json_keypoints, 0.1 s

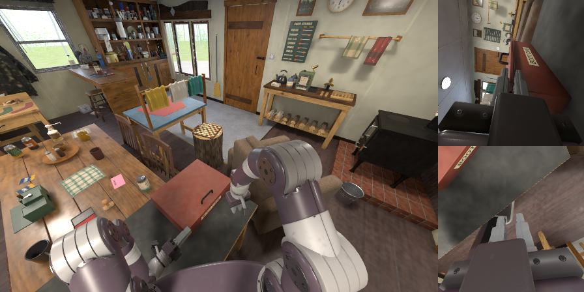R 354 -133 240, 0 0 -100, 27 -96 0, 21. L 332 104 115, 70 -71 0, 0 0 -100, 12. Base. Camera 26 -11 891, 77 -10 -63, -13 -99 0
{"right": {"points": [354.3, -133.6, 360.2, 348.4, -113.7, 240.3, 359.5, -152.7, 240.2]}, "left": {"points": [248.4, 189.3, 115.0, 332.3, 103.5, 99.0, 332.4, 103.7, 131.1]}, "base": [0.0, 0.0, 0.000]}

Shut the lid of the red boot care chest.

{"right": {"points": [354.5, -133.3, 360.2, 348.5, -113.5, 240.3, 359.6, -152.5, 240.2]}, "left": {"points": [248.1, 189.7, 115.5, 332.0, 103.9, 98.7, 332.2, 104.1, 132.4]}}
